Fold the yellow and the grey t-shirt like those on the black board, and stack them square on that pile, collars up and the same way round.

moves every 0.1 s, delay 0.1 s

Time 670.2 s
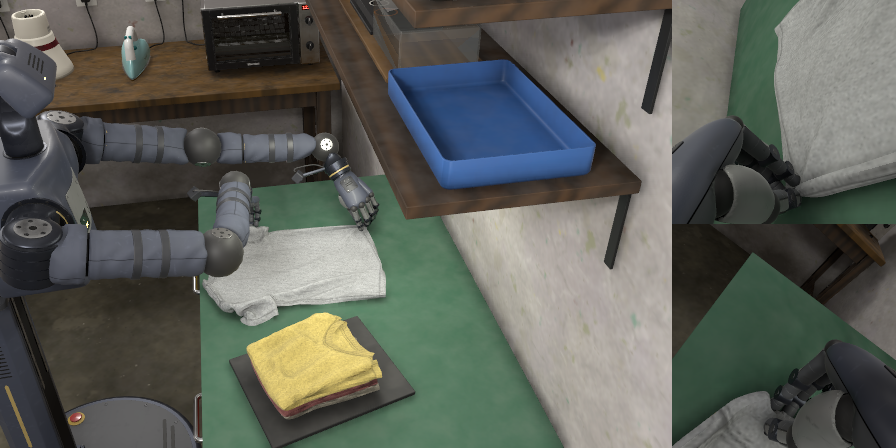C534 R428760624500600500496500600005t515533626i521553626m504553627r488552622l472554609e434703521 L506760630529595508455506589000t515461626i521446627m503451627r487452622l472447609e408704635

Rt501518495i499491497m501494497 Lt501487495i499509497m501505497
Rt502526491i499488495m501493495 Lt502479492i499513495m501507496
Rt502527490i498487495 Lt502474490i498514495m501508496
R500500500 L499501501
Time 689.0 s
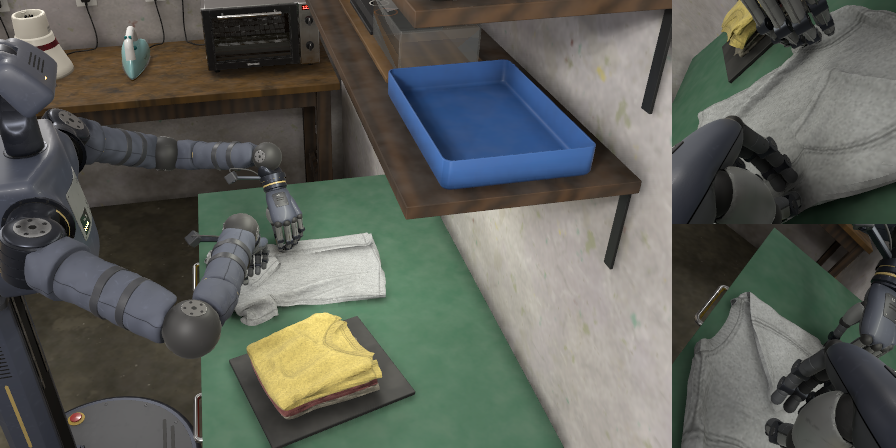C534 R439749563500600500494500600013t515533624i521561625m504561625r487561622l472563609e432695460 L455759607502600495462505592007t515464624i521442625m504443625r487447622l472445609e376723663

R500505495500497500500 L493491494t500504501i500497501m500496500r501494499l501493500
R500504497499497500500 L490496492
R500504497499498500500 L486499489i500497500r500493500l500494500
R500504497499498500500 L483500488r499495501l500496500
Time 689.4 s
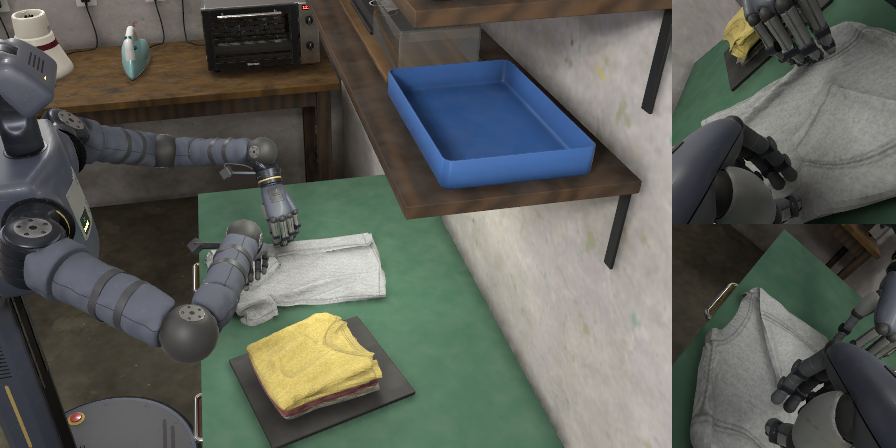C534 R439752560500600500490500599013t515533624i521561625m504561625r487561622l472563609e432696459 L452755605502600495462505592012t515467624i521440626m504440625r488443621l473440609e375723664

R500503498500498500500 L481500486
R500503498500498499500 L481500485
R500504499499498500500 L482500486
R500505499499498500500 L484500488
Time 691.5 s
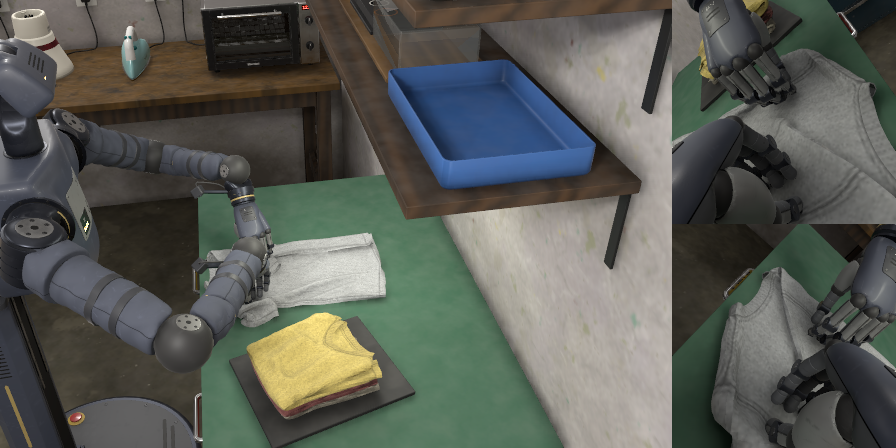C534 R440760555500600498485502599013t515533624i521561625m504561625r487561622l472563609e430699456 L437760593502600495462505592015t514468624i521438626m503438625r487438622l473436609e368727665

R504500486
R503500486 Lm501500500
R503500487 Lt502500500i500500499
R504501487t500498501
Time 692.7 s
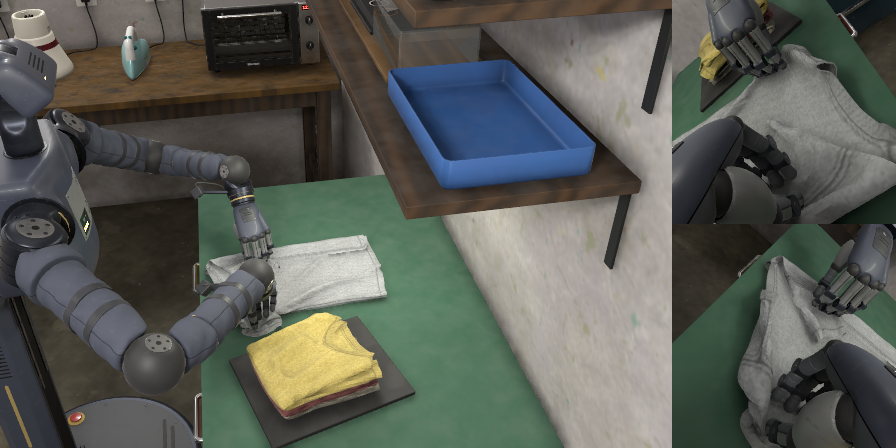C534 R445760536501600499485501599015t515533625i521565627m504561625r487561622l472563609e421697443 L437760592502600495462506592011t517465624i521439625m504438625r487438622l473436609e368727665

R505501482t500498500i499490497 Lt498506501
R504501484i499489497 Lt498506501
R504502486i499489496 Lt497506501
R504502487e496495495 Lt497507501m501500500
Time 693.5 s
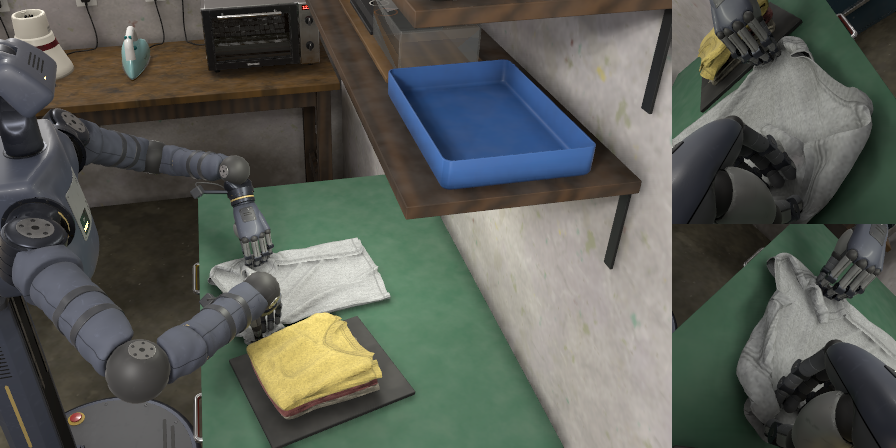C534 R448760527500600499485501599014t515532624i521561625m504561625r487561622l472563609e416695437 L437760592502600495462506592014t515467624i521439625m504439625r487438622l473436609e368727665

R503493499500501500500i500491497
R504489500
R504486500500501500500 Li499500500
R505484501500501500500i500491497
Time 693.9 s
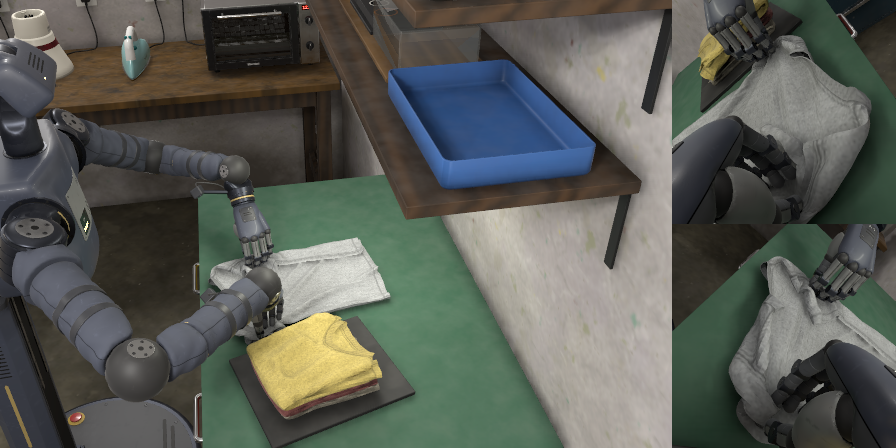C534 R450756527500600499486501599013t515533624i521561625m504561625r487561622l472563609e416694437 L437760592502600495462506592014t515467625i522439625m504439625r487438622l473436609e368727665

R504485501500501500500
R504486501500502500500 Lt499507501
R503489501
R502492500 Li500499500
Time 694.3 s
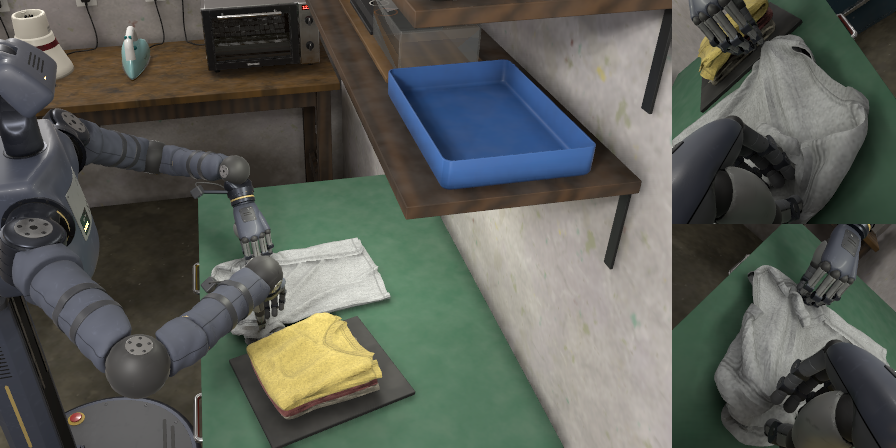C534 R451750528500600500489500599013t515533624i521560625m504561625r487561622l472563609e417693437 L437760592502600495462506592014t515468625i521439625m504439625r487438622l473436609e368727665

R502496500500500500500
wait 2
Li501500501
R501499499 L500501501
R501495501500503500500 L500497502
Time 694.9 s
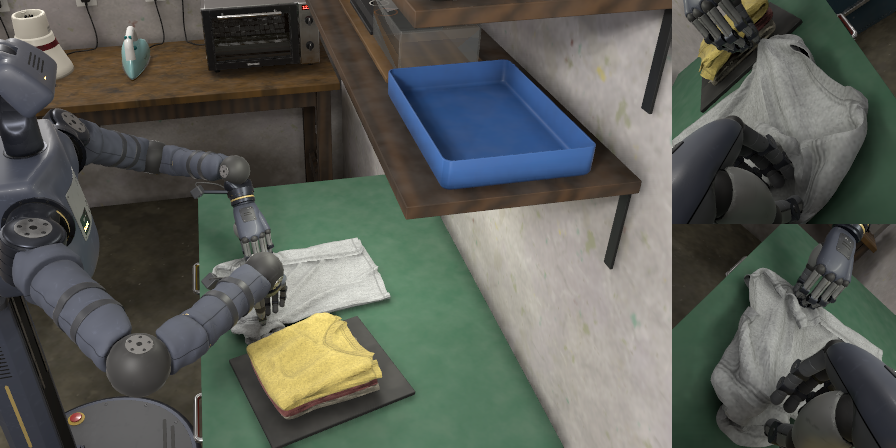C534 R451748528500600500489500599013t515533624i521560625m504561625r487561622l472563609e417692437 L437760592502600495462506592015t515468625i521438625m504439625r487438622l473436609e368727665

R502490503500506500500 L500491502i500501500
R504485506500508500500i500502501 L500483502t500501500
R505482508500510500500i500507503 L499479503t501496499
R508483508500511500500i500507503 L500479505500498500500t501495499i500500499
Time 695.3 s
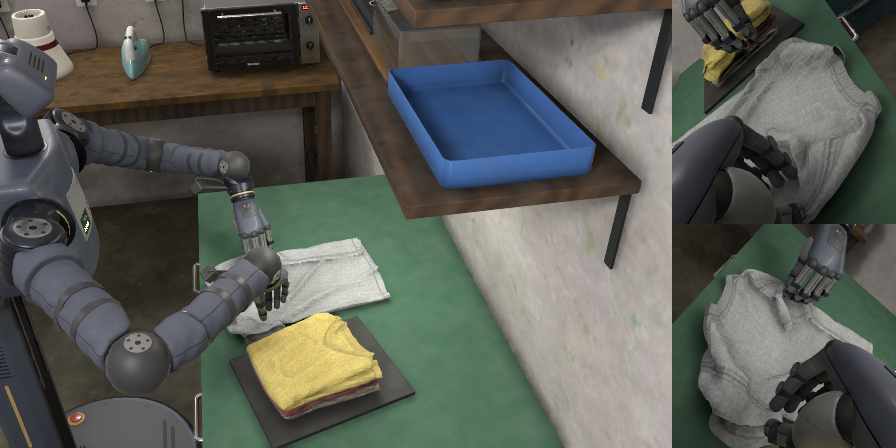C534 R452744529500600500496500600009t515533624i521553623m504561625r487561622l472563609e417691437 L437756593502600495462505592020t514474625i521439626m504439625r487438622l473436609e368726666

R510486507500511500500 L502480508500496500500
R512488506500510500500i500502500 L504482514500493500500
R514489506500510500500e506491505 L505483518500490500500t500499500
R515490506500510500500 L507484521500487500500
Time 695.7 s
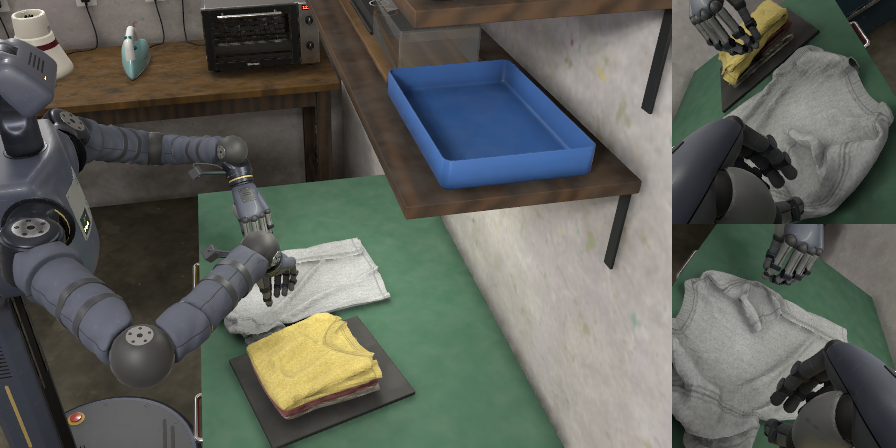C534 R457738533500600500513500599013t515533624i521560626m504561625r487561622l472563609e419688439 L438747597502600495456505590015t515469625i521439625m504439625r487438622l473436609e368722669

R516491506500510500500 L508485524500485500500
R516492506500510500500 L508486524500486500500e491487511
R517491506500510499500 L508487522500487500500
R516492507500510499500 L508487521501487500500
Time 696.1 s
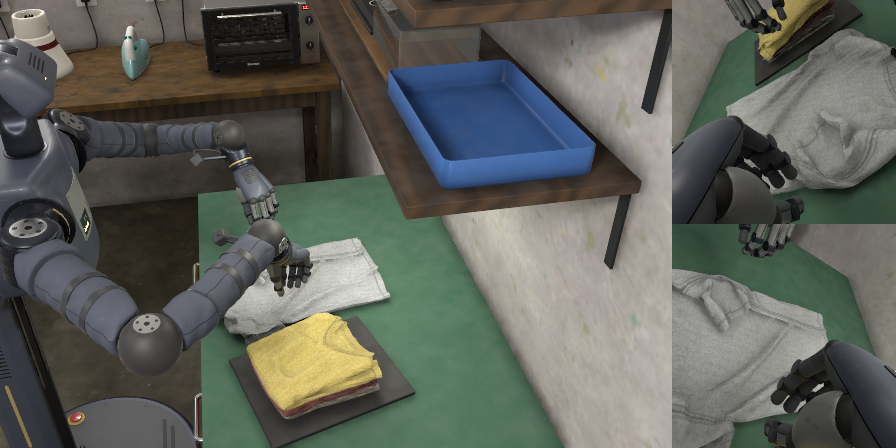C534 R464734535499600500528500596013t515533624i521560625m504561625r487561622l472563609e422685442 L441741607503600495439505579015t515468625i521439625m504439625r487438622l473436609e365718673

R516492507500510500500 L507488521501488501500
R517492507500510500500 L507488520501489501500
R517492507500510499500 L507489520502489501500
R515494507500509500500 L506490518502490502500
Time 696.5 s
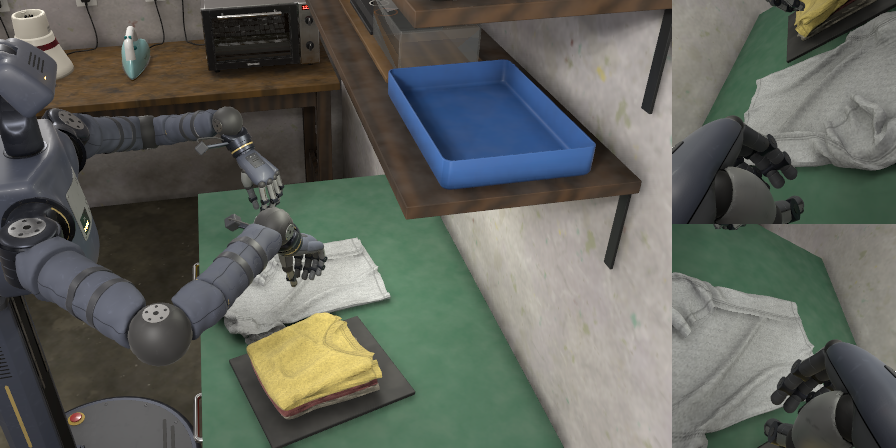C534 R471730538500600500542500591013t515533624i521560625m504561625r487561622l472563609e425684446 L444735616503600497425504566015t515468625i521439625m504439625r487438622l473436609e363714676

R514495506500507500500 L506492515501491502500
R511496504500505499500 L505494512501493501500
R507497503500504500500 L503496508501496501500
R503498501500502500500 L501498504
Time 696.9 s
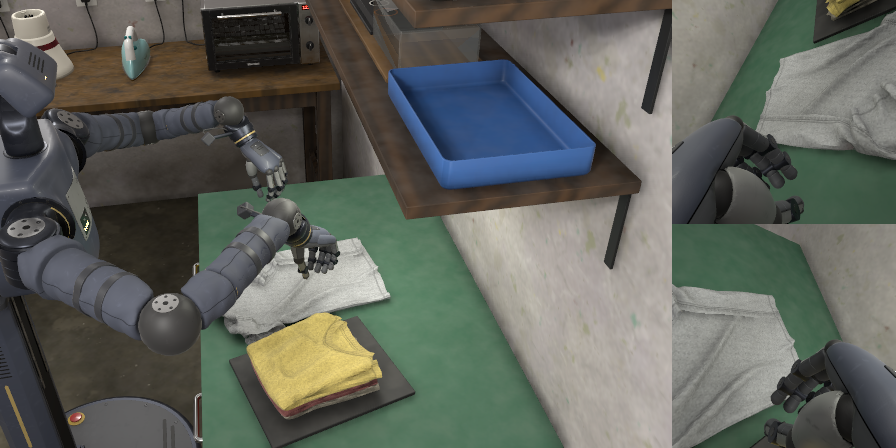C534 R477728541500600500552500585013t515533624i521560625m504561625r487561622l472563609e428683450 L446732623501600499417501555015t515468625i521439625m504439625r487438622l473436609e363711677

hold
R500500500
hold
R499501500t500504500i500496500m500496500r500496500l500496500 L499500499t500504500i500496500m500495500r500496500l500496500
R496502497500497500500t500505499i500498500m500498500 L497501494500502500500t500512500i500487500m500487500r501491500l500489500
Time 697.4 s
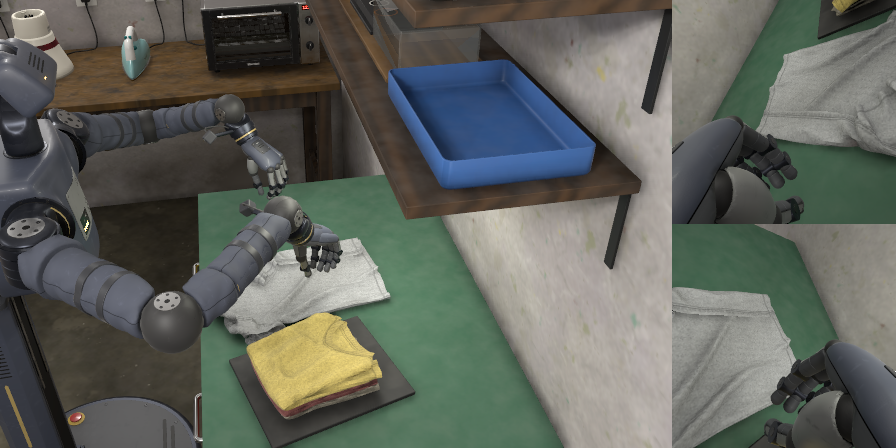C534 R478727542500600500554500584013t515533624i521560625m504561625r487561622l472563609e428682450 L447731624500600500416500554015t515468625i521438625m504439625r487438622l473436609e363711677

R493504494500494500500t500503500i500497500m500497500 L494503489501504501500t500515500i500485500m500487500r500485500l500487500
R490506490499491501500t500505498i500497499m500498499 L491504482501506501500m500489500r500490500l500489500
R487508488498489501500t501511496i500494498m500497498 L489505477500508500500r500493500
R485509488498488501500t500502500i500499500m500499500 L488507476500509501500
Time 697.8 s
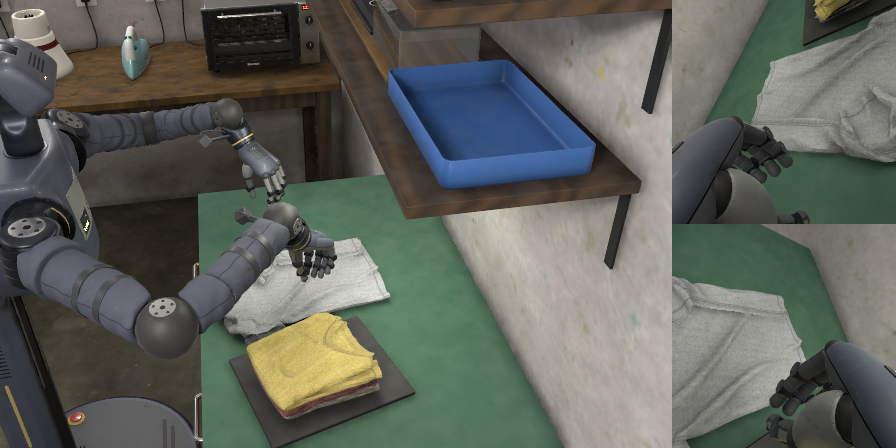C534 R475730538499600499545501590003t515539623i521556625m504557625r487557622l472559609e427684448 L444732618499600501420499560044t515483625i521424625m504424625r487424622l473422609e364711676

R485510488498488501500t500504499i500498499m500498500 L488508476501510501500
R486511489498488501500t501508497i500495498m500497499 L489508476501510501500
R486511489498488501500t499495502i500502501m500501501 L489509476500509501500
R486511490498489501500m500502501 L488510476500509501500
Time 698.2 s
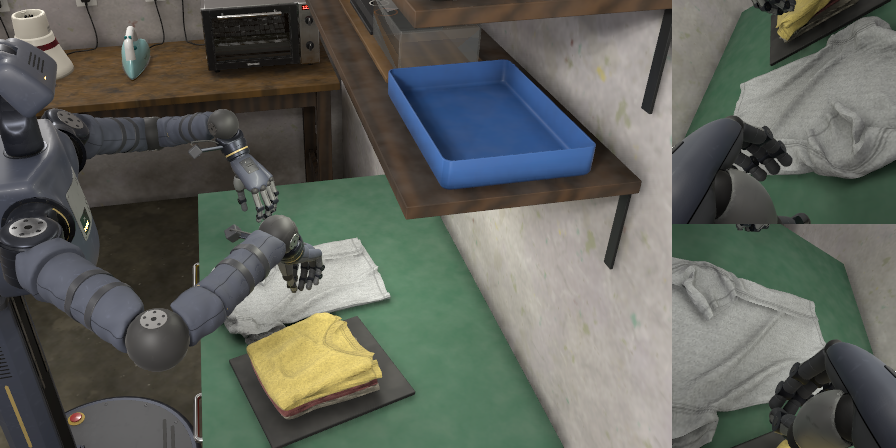C534 R468734533499600496527505596000t516544622i521554624m504554624r487557622l472559609e424686444 L439736608498600502430497571046t515484625i521423625m504423625r488422622l473421609e367714674

R486511491498489500500 L488510476501510500500
R485512492498489500500e494501493 L488509477501510500500
R485512492498489501500 L488510476500510501500
R485512492498489501500 L488510475500512500500
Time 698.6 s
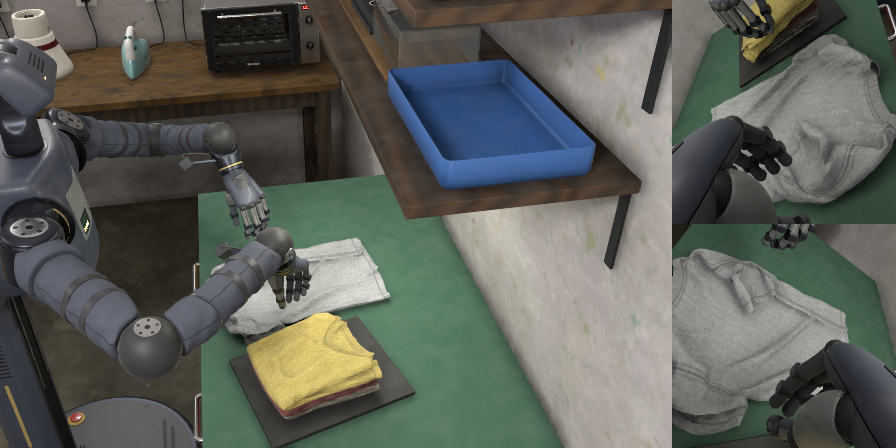C534 R462739529500600493511507599005t514537625i521557625m504557625r487557622l472559609e421687441 L434740597498600503441496581046t515484625i521423625m504423625r488422622l473421609e370717670

R484512493497488500500 L488511474501513500500
R484513493497488500500 L488512474501512500500
R485514493497489500500 L488513476500511501500
R487515494497492500500 L490514480500509501500
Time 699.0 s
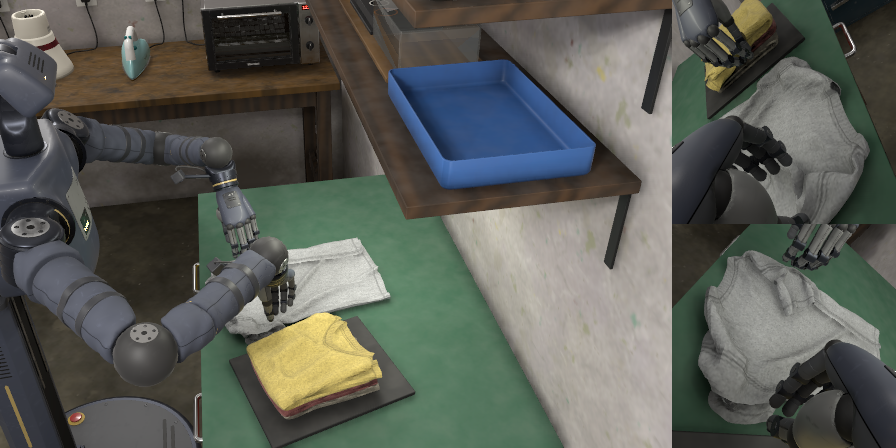C534 R455745525501599489493512599005t514537625i521557626m504557625r487557622l472559609e420689440 L428746586498600505457495590046t515484625i521423625m504423625r488422622l473421609e374721666

R490516496498494500500 L492515483500507500500
R494517497 L495517488500504500500
R497517498 L498517493
R498515499 L499515497
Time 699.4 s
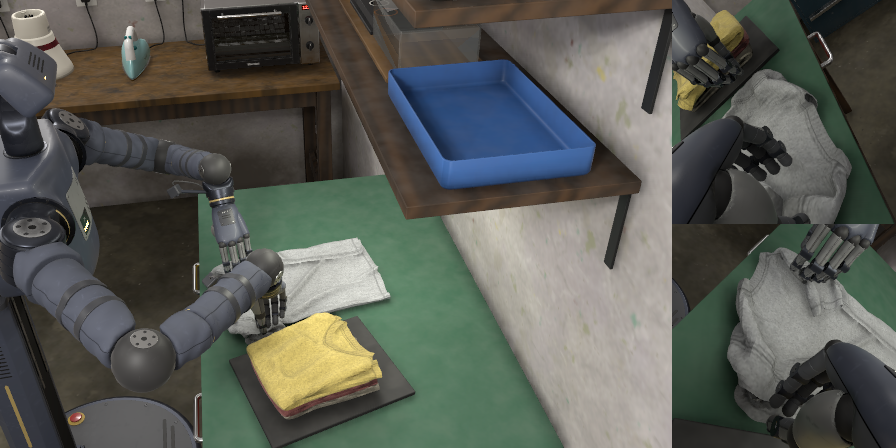C534 R451752523502599486486514598005t514537625i521557626m504557625r487557622l472559609e418691439 L426753579498600505465494594046t515484625i521423625m504423625r488422622l473421609e376725661

R499511499 L499511499
R500506500 L499505500
hold
L500500500
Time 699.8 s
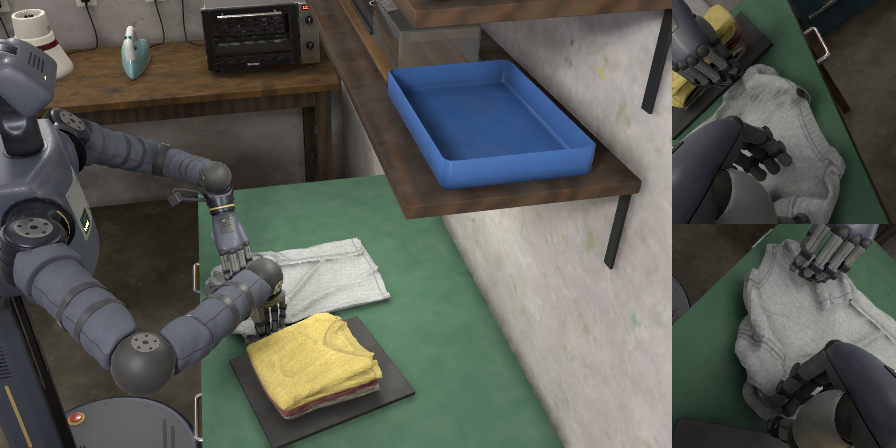C534 R451756523502599486486514598005t514537625i521557626m504557625r487557622l472559609e418693439 L425757579498600505465495594046t515484625i521423625m504423625r488422622l473421609e375727661

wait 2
R500501500 L500502500
R500503500 L500503500
R499506500 L500505500
R499507499 L500507500
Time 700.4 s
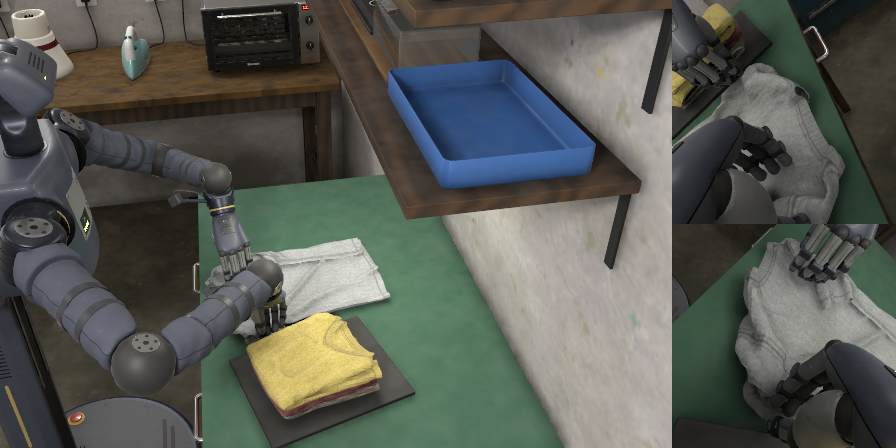C534 R451757523502599486486514598005t514537625i521557626m504557625r487557622l472559609e418693439 L425757579498600505465495594046t515484625i521423625m504423625r488422622l473421609e374728661

R499506499 L501507500
R500506500 L501505500
R500505500 L500504500
R500503500e501497500 L500503500
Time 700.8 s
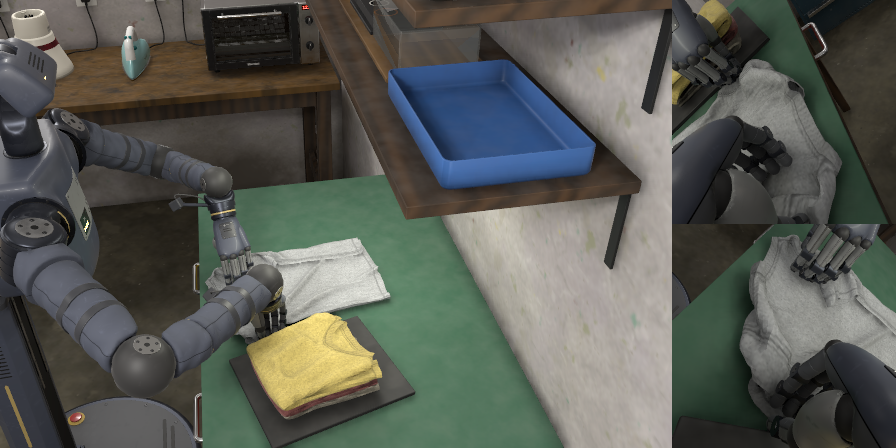C534 R451760523502599486486514598005t514537625i521556625m504557625r487557622l472559609e418694439 L426760578498600505465495594046t515484625i521423625m504423625r488422622l473421609e374729661

hold
Li499499501
hold
Ri500502500
L500502501
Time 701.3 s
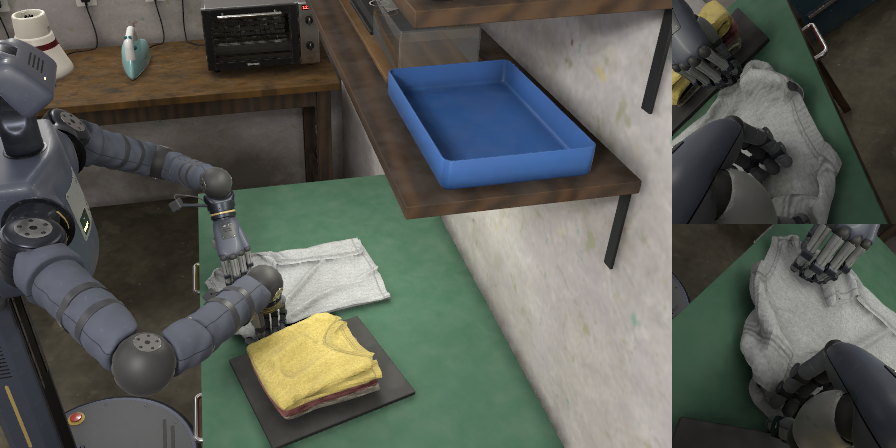C534 R451760523503599487486514598004t514537625i521556625m504557625r487557622l472559609e418694439 L426760578498600505465495594046t515484625i521424626m504423625r488422622l473421609e373729661

L500502503m499500501
R500501499 L500502505
L499502508i500499500
Ri501502501 L498503510
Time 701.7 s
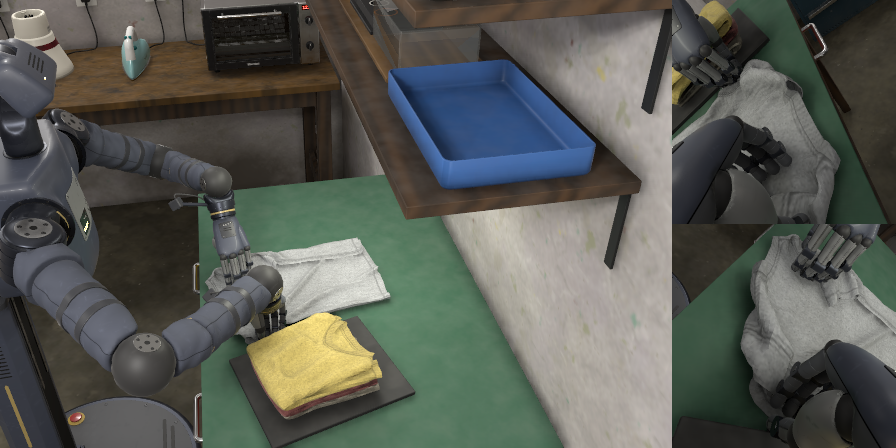C534 R451760523502599487486514598005t514537625i521557625m504557625r487557622l472559609e418694439 L425760579498600504465495594047t515484625i521422626m503422626r488422622l473421609e373729661

Rt501500500 L498503511
L497502511
L497502511i500502499m501501500
Ri500502501 L498503510
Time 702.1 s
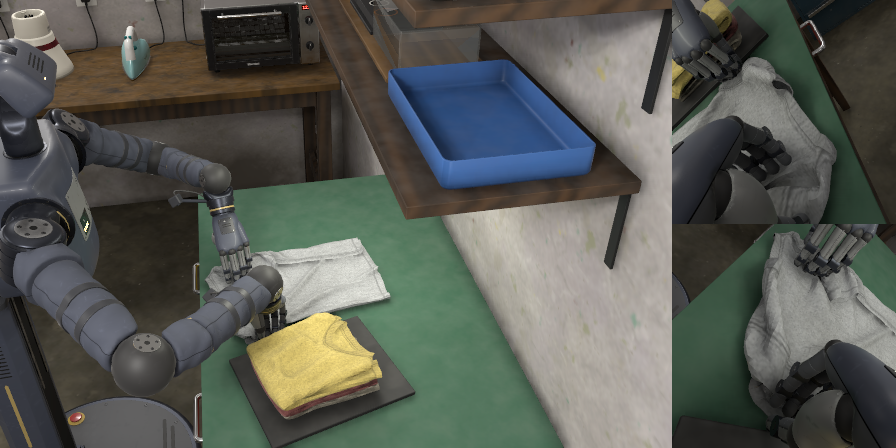C534 R451760523503599487486514598005t515537625i521557625m504557625r487557622l472559609e418694439 L424760583499600504465495594048t515484625i521421626m503422626r488422622l473421609e370728664

L498503511i500502499m501502499
L497502511
L497502511i500501500
Ri500502501 L498502511m500502500
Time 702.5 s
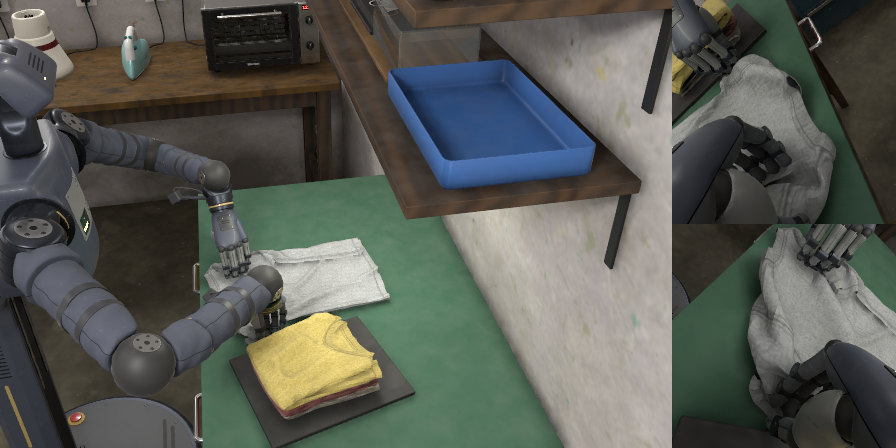C534 R451760523502599487486514598005t515537625i521557625m504557625r487557622l472559609e418694439 L423760587499600504465495594046t515484625i521423625m504422625r488422622l473421609e367726666

L498502511
L497502511i500501501
L497502511
R500502500 L498502510
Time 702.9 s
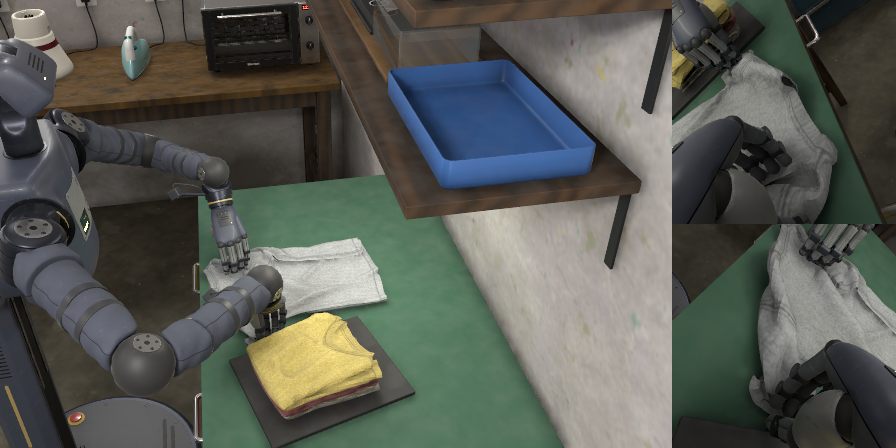C534 R451760523502599487486514598005t515537625i521556626m504557625r487557622l472559609e418694439 L422760592499600504465495594047t515484625i521422625m504423625r488422622l473421609e364725669

L498502511m499501501
L498502511
L498502510
L498503509m500502500
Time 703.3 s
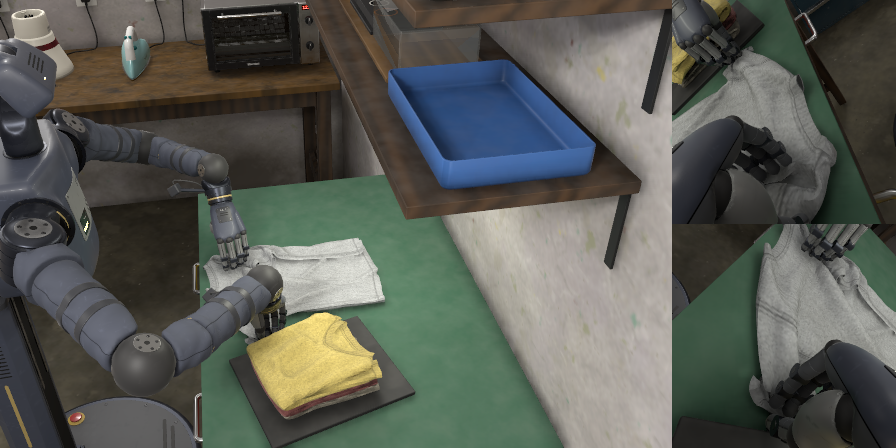C534 R451760523502599487486514598004t515537625i521556626m504557625r487557622l472559609e418694439 L421760595499600504465496594047t515484625i521423626m504422626r488422622l473421609e361723671

Ri500503501 L498503507
L499503506i501502499m500503499
Ri500503500
hold
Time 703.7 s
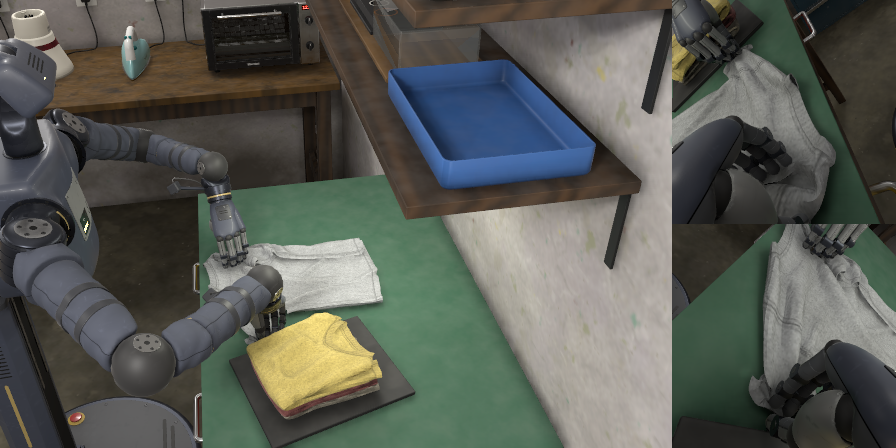C534 R451760523502599487486513598005t515537625i521556626m504557625r487557622l472559609e418694439 L421760597499600504465496594046t515484625i521423625m504423625r488422622l473421609e359722673

hold
Ri500503501 L499502502i500501500
R500501500t500497500i500505501m500502500r500502500l500502500 Li499501500
R500496500t500496500i500507501m500505500r500504500l500504500 L500497502
R500490500i501508501m500504500 L500490502m501501500
